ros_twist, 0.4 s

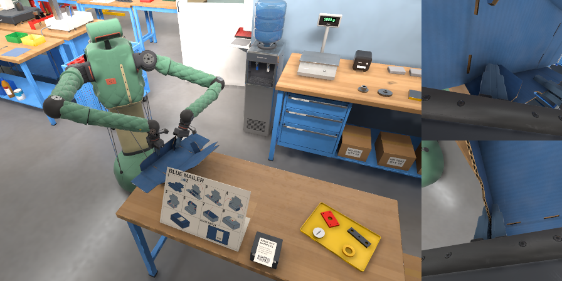R 712 121 51, -1 -1 -100, 86 51 -1, 3. L 671 257 27, 29 -49 -82, 42 -70 57, 0. Base. Camera 2010 25 1212, -72 25 -65, 36 93 -4

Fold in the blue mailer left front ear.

right_twist: {linear: {x: 0.000, y: 0.000, z: 0.000}, angular: {x: 0.00, y: 0.00, z: 0.00}}
right_gripper: {position: 0.000}
left_twist: {linear: {x: -0.040, y: 0.009, z: 0.078}, angular: {x: 0.00, y: 0.00, z: -0.02}}
left_gripper: {position: 0.015}
cmd_vel: {linear: {x: 0.000, y: 0.000}, angular: {z: 0.000}}
